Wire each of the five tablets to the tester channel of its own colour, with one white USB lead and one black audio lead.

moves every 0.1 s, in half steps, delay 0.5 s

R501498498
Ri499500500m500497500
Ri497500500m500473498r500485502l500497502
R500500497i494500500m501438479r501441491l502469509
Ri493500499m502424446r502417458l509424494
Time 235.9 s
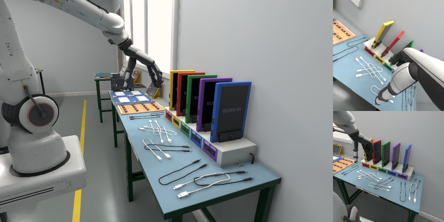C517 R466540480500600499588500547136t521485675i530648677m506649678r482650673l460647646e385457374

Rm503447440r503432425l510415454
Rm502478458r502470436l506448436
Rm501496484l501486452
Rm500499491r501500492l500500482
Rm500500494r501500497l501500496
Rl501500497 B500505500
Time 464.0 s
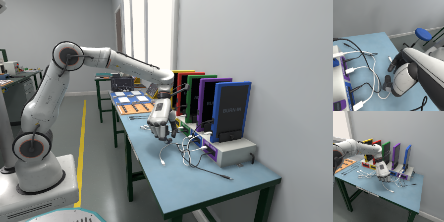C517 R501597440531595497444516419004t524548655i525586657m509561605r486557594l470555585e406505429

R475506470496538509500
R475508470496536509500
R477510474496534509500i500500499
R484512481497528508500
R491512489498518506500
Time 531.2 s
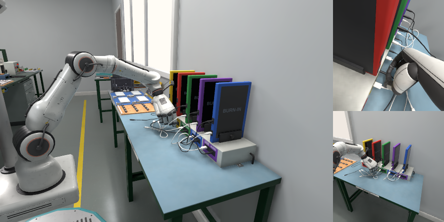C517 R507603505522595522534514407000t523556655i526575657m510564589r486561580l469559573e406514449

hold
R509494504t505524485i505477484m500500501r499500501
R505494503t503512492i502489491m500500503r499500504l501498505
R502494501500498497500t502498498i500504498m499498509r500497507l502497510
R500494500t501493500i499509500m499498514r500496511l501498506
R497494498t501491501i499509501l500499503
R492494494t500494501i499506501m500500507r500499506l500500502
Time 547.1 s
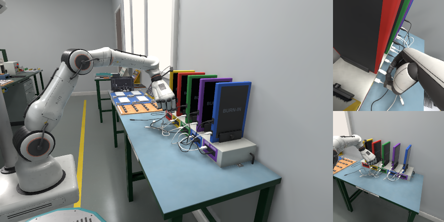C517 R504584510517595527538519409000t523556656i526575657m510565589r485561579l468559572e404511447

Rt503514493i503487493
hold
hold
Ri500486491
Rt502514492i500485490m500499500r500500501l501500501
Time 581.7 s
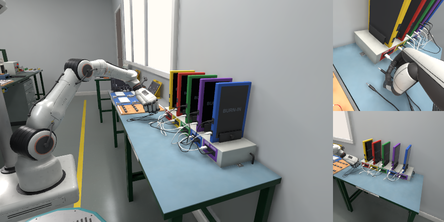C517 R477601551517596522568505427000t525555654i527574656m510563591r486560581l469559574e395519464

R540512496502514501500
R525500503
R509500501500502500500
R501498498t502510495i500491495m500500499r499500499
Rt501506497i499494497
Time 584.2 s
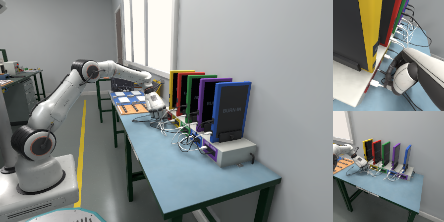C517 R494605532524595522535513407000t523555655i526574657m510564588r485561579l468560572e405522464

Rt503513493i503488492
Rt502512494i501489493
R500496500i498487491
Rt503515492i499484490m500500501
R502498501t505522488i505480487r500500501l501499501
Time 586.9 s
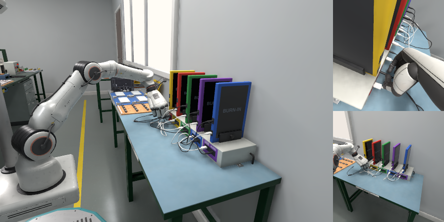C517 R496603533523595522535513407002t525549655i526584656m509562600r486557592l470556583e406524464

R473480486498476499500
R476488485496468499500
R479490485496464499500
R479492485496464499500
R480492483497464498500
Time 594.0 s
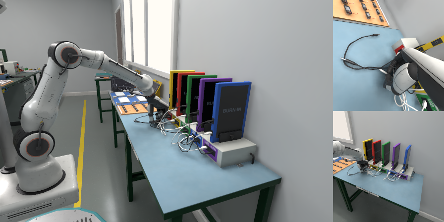C517 R482610525501599484558512581000t525553655i527576658m509562605r486557594l469555584e397504438

Rl500500499
R498496499
R493484495
R489472492503498500500
R483470490512494496500
R478478487521490495500
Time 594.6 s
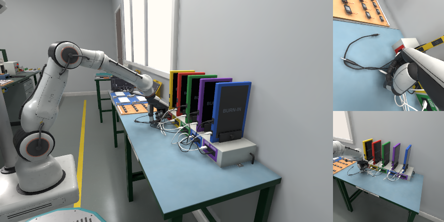C517 R481610525501599484557513581000t524555655i526575657m510562599r486558589l470557580e397505438

R474484484525488496500
R474490484525488496500
R476496485522490496500
R479500485520492497500
R479502485520492497500
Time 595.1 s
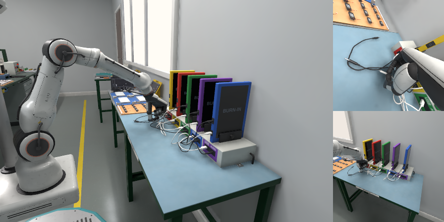C517 R478605523504600492554505584000t524555655i526575657m510562599r486558589l469556580e392501432

R479502488520492497500
R479504488520492497500
R479508488520492497500
R479508488521492495500
R483510490521492495500
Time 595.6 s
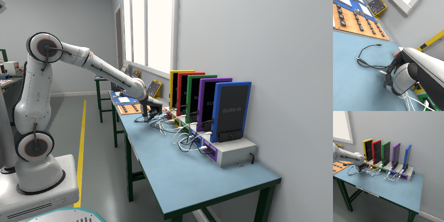C517 R472604521508599513545485588000t524555654i526575657m510562599r486558589l469556580e385498424

R484514491520494497500
R487516494514496498500
R492514494
R497508498
hold
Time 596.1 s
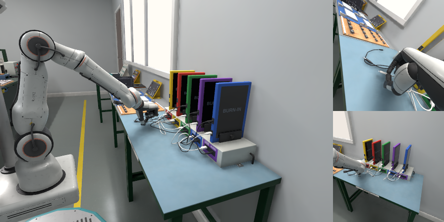C517 R467606519511594532537466586000t524555654i526575657m510562599r486558589l469556580e382497420

R498500499
hold
Rr500500499
Rt501502499i500500499m499500501r500500501
Rt501497500i500505500m499500503r500500503l501500502
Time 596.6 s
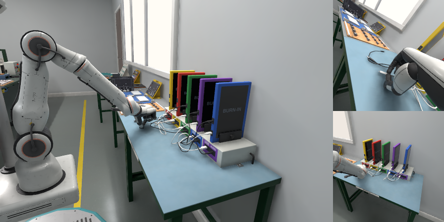C517 R465609519512592538536461585000t524555654i526575657m510562599r486558589l469556580e384498421

Rt501493500i499509500m500499505l500500502
Ri499509500r500500503l500500502
Rm500500503r500500502l500500502
Rr500499502
Rl501499502
hold
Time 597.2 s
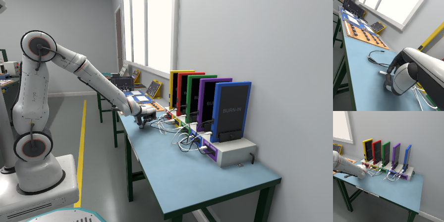C517 R465609519512592538536461585000t524552654i526580657m509561602r486558591l470556582e384498421

hold
hold
hold
hold
R497500500
hold
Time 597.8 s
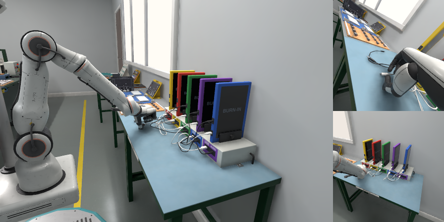C517 R465609519512592538536461585004t525548654i525586657m509561605r486557594l470555585e384497421

Rt500500501
hold
Rt500499501
hold
R500498500496498502500
R503496502489496505500
R505494503483494507500
R505494503478492507500t500500499
R507494505474492506500
R508496503471494506500
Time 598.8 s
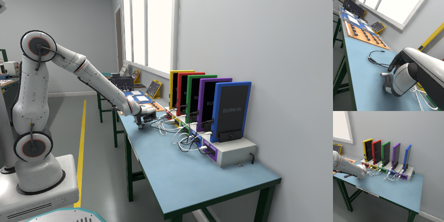C517 R464609519511592537536462585004t524548655i525586657m509561605r486557594l470555585e384498421

R507496505471494506500
R505498503472492505500
R505500503470492504500
R505500503469494503500
R505500503470494501500
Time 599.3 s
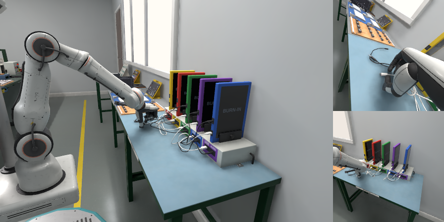C517 R465609519503599515531485594005t524547654i525586657m509561605r486557594l470555585e387498424

R503500500477494501500
R503500500484496498500
R501498498491498499500
hold
hold
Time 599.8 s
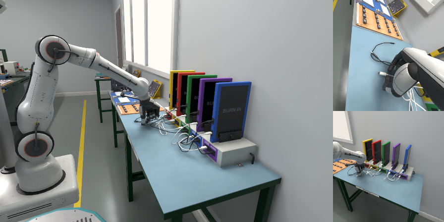C517 R467609519499600490526510596005t524547654i525586657m509561605r486557594l470555585e392501431

R498500496
Rt500503500i500497500
Rt500505500i500495500
hold
Rt500503500i500495500
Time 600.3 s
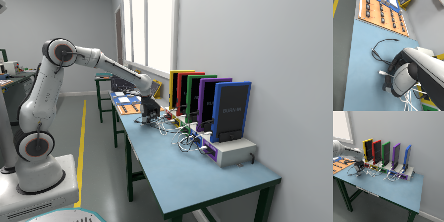C517 R468609519499598480524520595005t524547654i525586657m509561605r486557594l470555585e394502434

Rt500503500i501495500
Ri501495500
Rt500503500i501495500
Rt500499500i500499499
Rt501504498i501495497m500500499r500500498l500501499
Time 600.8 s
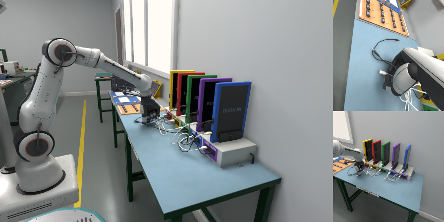C517 R467610518499598480524520595000t524552654i526582657m509561605r486557594l470555585e394502433

Rm500500497r500501496l500501497
Rt500505498m500500496r500500496l501500496
Ri500496498m500500496r500500496l501501496
Rt500506498i500495498m500500496r500501496l500501497
Rt501506497m500500496l500501497
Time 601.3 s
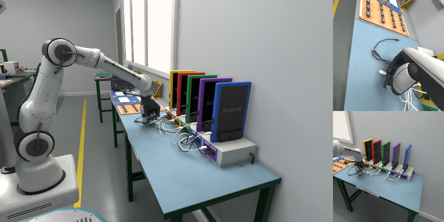C517 R467610518499598480524520595000t524555654i527575656m509561605r486557593l470555584e394502433

Rt501507497i501494497m500500496r500501497l500501497
R500496497t501508496i501493496m500501497r500501497
R500488497500504500500i501492496m500501497l500501498
R500480497502508501500
R498478499503516502500t502509496i502491495m500501497r499501498l500500498
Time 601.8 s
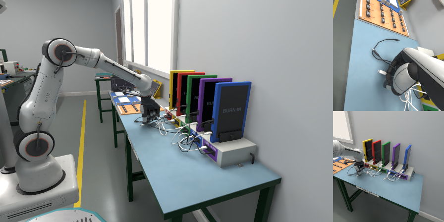C517 R467610518499598480524520595000t524555654i526575656m509562598r486558587l470557579e394502433

R500480497503526502500t502510495i502490494
R501478498502532504500
R500476500502534504500t501512495i502489494m500500498r500501498l501501499
R500476500503536502500
R500476500503536502500t502512494i503488493m500500498r500501498l500501498
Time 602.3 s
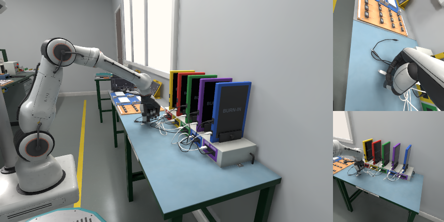C517 R467607518498598481528519594000t524555654i526575657m509563594r486559584l469558576e392502432

R502476501503536502500
R500478503503534502500
R500478503504534501500
R502478504504536501500
R502478504504536501500t502510495m500501499r500501499
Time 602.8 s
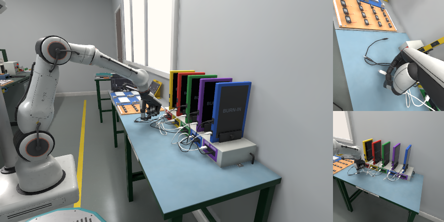C517 R467601519489598486558518580000t524556655i527575657m509563591r486560581l469559573e389500430

R503480507504534501500
R501480508504534501500
R503480507504536501500
R501482508504536501500
R503482510504536501500
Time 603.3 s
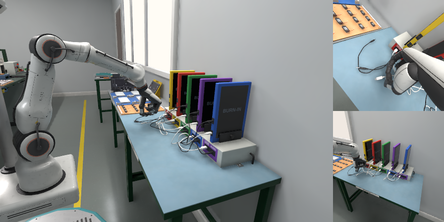C517 R468596520484598494579517559000t524558653i531572656m509564590r486561580l469559573e386499428

R505484511504536501500t502506498i498494497m500501497r499501497l500501498
R506484509504534498500t501501500i497499500m500501496l500501497
R509486509504534498500t501499500i497501500m500499500r499500500l501500500
R509486511504536498500m500498505r500499504l502498504
R510490510503536500500i500500499m500498507r501498506l502498505
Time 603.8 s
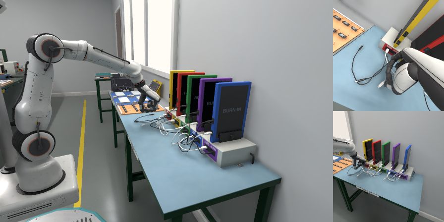C517 R469591524483598506595515527000t523559653i531572656m509564589r486561580l469559572e384499429

R511490508504534498500m500499506r501498505l501498505
R513492509504534498500m500499504
R513492509504536498500m500499503r500499502
R514494508504536498500l500500501
R514494508502534497500l501500501
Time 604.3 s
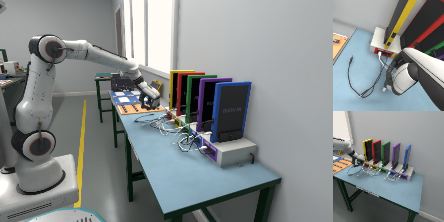C517 R471587528488598515599513494000t523556654i527574656m509563591r486560582l469558574e386500433

R514494508502534497500
R516494509502536497500
R517496507502534497500i500499500
R517498507502534497500m500500501
R515498506501536496500
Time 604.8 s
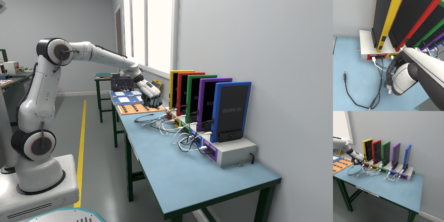C517 R476586531497598522592512462000t523556654i527575656m509562596r486559585l469557577e388503440

R515498506501536496500i500498499
R517498507501534496500
R517498507501534496500
R517498507501534496500
R517498507501536496500
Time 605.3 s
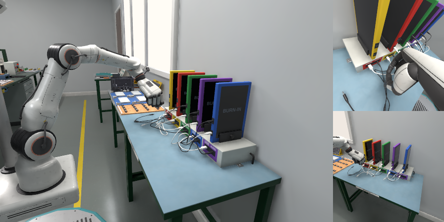C517 R480585533507597524576510436000t523556654i527574657m509562596r486559585l470557578e393508450

R515498506501534496500t501502500
R515500506501528496500
R518500505500520497500
R518500505500510497500
R513498502500504500500t501501499
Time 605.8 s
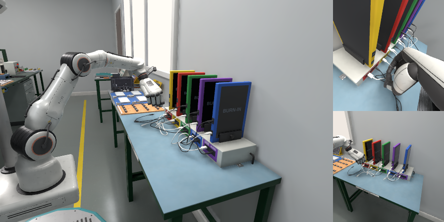C517 R486584535519596520551508414000t523556654i527574656m509562597r486559585l470557578e400518461

hold
R500498497
hold
R497498498501498498500r499500501
R487496494500492500500t501498500i500503500m500500502r500500502l501499502
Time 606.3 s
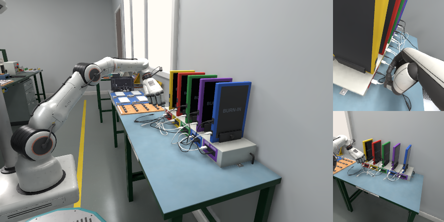C517 R491585537525596516533507406000t523557654i527574656m509562597r486559585l470557578e405528469

R476496488500486503500t501493500i499509500m500499504r500498504l500499502
R478494487500478503500t500490501i498512501m499500507r500497505l500500504
R482496487500468503500t500492501m499500507r500498505l500500504
R484496488499464504500i499505500m500500503r500500503
R484496488499464504500t500499500m500500502r500501502l500500502
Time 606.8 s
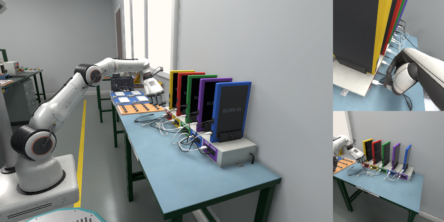C517 R491585537525596516534507406000t523556654i527574656m509562597r486559586l470557578e404526468

R485498487499464504500r500501502l501499502
R485498487499464504500t500501500
R486498488498464506500
R486500488498466506500
R488500486498466503500
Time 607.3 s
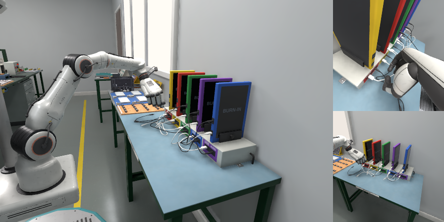C517 R485584535517596521557508418007t524546655i525587657m509561605r486556592l469556583e397513456

R488500486499464502500
R488500486498464503500
R488500486498464503500
R488500486498464503500
R488502486498466503500
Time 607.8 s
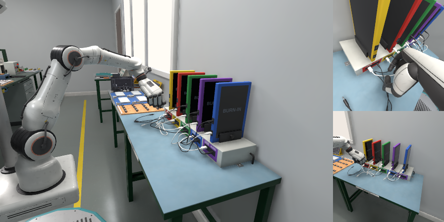C517 R481585532504597523581510442006t524547655i525587657m509561606r486557594l470555585e392506446

R488504486496466502500
R489502488496464502500
R490502486496464502500
R490504486496464502500
R490506486497466500500
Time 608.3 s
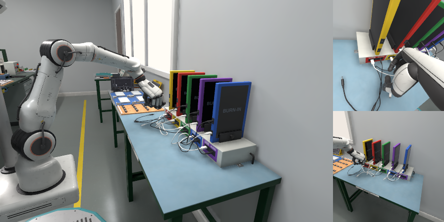C517 R477586529494598519595512473006t524547655i525587657m509561606r486557594l470555585e388502438

R489504488497466500500
R489504488497466500500
R491506489497464500500
R491508489497464500500
R491510489496466499500
